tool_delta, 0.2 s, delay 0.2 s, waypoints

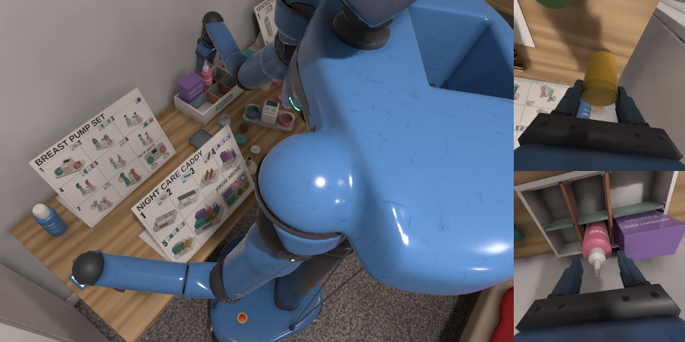R -123 962 1162, -17 98 13, -59 0 -81, 61. L -373 998 285, -33 91 24, -58 0 -81, 57. Base. Camera 1131, 9 83 55, 99 -10 0

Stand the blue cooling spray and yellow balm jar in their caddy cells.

R510553435500500500516 L464477413500501500493 B500500500
